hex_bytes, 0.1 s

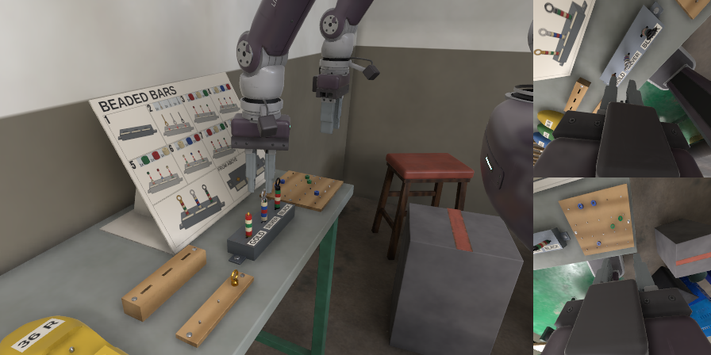R 154 229 837, 0 100 0, 46 0 89, 40. L -9 268 585, -1 100 1, 100 1 -7, 20. Base. Camera 389, 0 40 92, 100 -1 0

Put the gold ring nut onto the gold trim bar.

80080080080080080093378F7DA7FF8027FE66BC98800800800
